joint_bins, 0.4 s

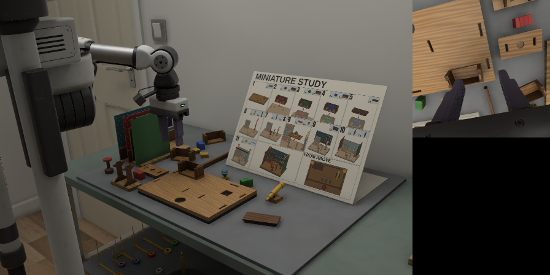R joints -81 103 89 135 81 81 125, 572 73 135, 0 0 -100, -1 100 0, 50. Torso joints 665. Base. Camera -173 -848 543, 65 68 -33, 71 -70 -7

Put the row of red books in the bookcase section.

71 121 134 137 138 127 172 115 128 128 128 128
